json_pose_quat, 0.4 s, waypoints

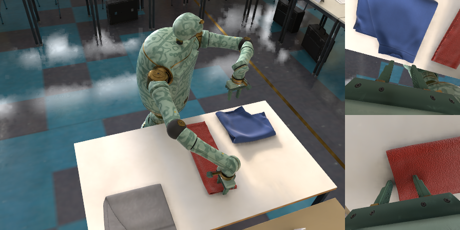R 556 -445 815, -6 6 -100, -71 70 9, 55. L 425 58 970, 0 0 -100, -66 -75 0, 45. Base. Camera 659 -1346 2150, -29 65 -70, 90 44 4
{"right": {"position": [0.556, -0.445, 0.815], "rotation": [0.014, 0.384, -0.922, -0.041], "gripper": 0.055}, "left": {"position": [0.425, 0.058, 0.970], "rotation": [0.000, -0.936, 0.351, 0.003], "gripper": 0.045}, "base": [0.000, 0.000, 0.000]}

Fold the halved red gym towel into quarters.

{"right": {"position": [0.555, -0.444, 0.812], "rotation": [0.017, 0.384, -0.922, -0.047], "gripper": 0.045}, "left": {"position": [0.426, 0.057, 0.970]}}
